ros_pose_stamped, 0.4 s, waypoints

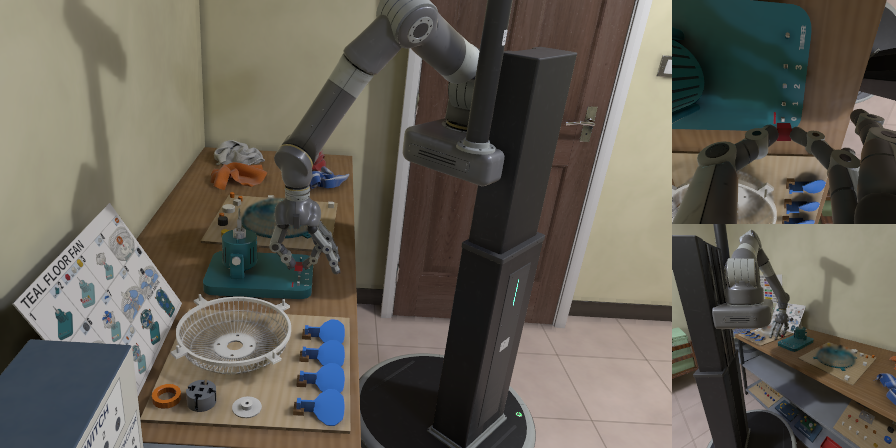R 210 462 97, -4 -3 -100, -70 -72 5, 14, tips 0 -20 175, 30 95 176, 0 18 177, -30 94 177. Base. Camera -748 1331 805, 63 -65 -42, -70 -71 6
pose: {position: {x: 0.2100, y: 0.4616, z: 0.0967}, orientation: {x: 0.926, y: -0.376, z: -0.013, w: 0.021}}
gripper: {position: 0.0140}
thumb: {thumb_x: 0.0000, thumb_y: -0.0196, thumb_z: 0.1746}
index: {index_x: 0.0303, index_y: 0.0953, index_z: 0.1760}
middle: {middle_x: 0.0000, middle_y: 0.0177, middle_z: 0.1770}
ring: {ring_x: -0.0303, ring_y: 0.0944, ring_z: 0.1766}
base: {forward: 0.0000, left: 0.0000, turn_left: 0.000}

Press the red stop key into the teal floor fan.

pose: {position: {x: 0.2082, y: 0.4628, z: 0.0717}, orientation: {x: 0.920, y: -0.391, z: -0.014, w: 0.023}}
gripper: {position: 0.0008}
thumb: {thumb_x: 0.0000, thumb_y: -0.0072, thumb_z: 0.1697}
index: {index_x: 0.0303, index_y: 0.0949, index_z: 0.1761}
middle: {middle_x: 0.0000, middle_y: -0.0036, middle_z: 0.1677}
ring: {ring_x: -0.0303, ring_y: 0.0943, ring_z: 0.1767}
base: {forward: 0.0001, left: 0.0000, turn_left: 0.001}
